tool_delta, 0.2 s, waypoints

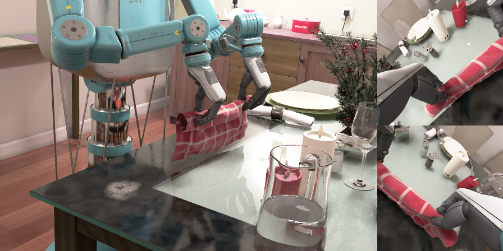R 55 360 1190, -25 94 25, 74 35 -58, 0, tips 16 36 125, 22 50 126, 4 47 126. L 182 362 1349, -30 94 18, -73 -35 58, 0, tips 16 -36 125, 21 -51 126, 4 -48 126. Base. Camera 490, 2 30 95, 100 -6 0

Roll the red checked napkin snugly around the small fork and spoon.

R497458550498500500500t500512496i499492497m500497498 L498543548501500500500t500489497i500506498m500504498 B500499500
